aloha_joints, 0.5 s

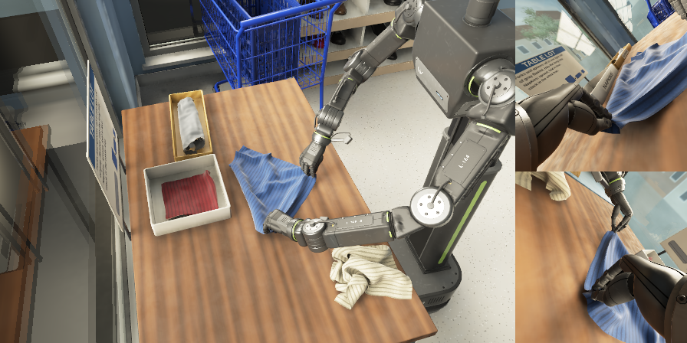R joints 20 29 -55 104 21 -55 18, 438 -35 840, 2 1 -100, 77 64 2, 0, tips 12 31 105, 18 40 105, 3 39 106, -10 38 103, -23 40 92. L joints 43 31 -62 54 -48 30 91, 615 147 847, 26 -34 -90, -56 71 -43, 0, tips 13 -31 105, 21 -38 104, 5 -39 106, -11 -38 103, -24 -40 92. Torso joints 828. Base. Camera 770 876 1906, -11 -67 -74, -98 19 -3
[0.748, 0.544, -1.090, 0.935, -0.838, 0.525, 1.596, 0.00, 0.013, -0.031, 0.105, 0.021, -0.038, 0.104, 0.005, -0.039, 0.106, -0.011, -0.038, 0.103, -0.024, -0.040, 0.092, 0.347, 0.501, -0.956, 1.816, 0.368, -0.959, 0.315, 0.00, 0.012, 0.031, 0.105, 0.018, 0.040, 0.105, 0.003, 0.039, 0.106, -0.010, 0.038, 0.103, -0.023, 0.040, 0.092, 0.828, 0.000, 0.000, 0.000]

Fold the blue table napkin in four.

[0.748, 0.544, -1.090, 0.935, -0.838, 0.524, 1.597, 0.00, 0.015, -0.052, 0.096, 0.016, -0.030, 0.100, 0.004, -0.032, 0.102, -0.011, -0.038, 0.103, -0.023, -0.041, 0.092, 0.359, 0.509, -0.947, 1.859, 0.382, -1.004, 0.322, 0.01, 0.015, 0.053, 0.095, 0.016, 0.028, 0.100, 0.004, 0.032, 0.102, -0.010, 0.039, 0.102, -0.023, 0.040, 0.092, 0.828, 0.000, 0.000, 0.000]
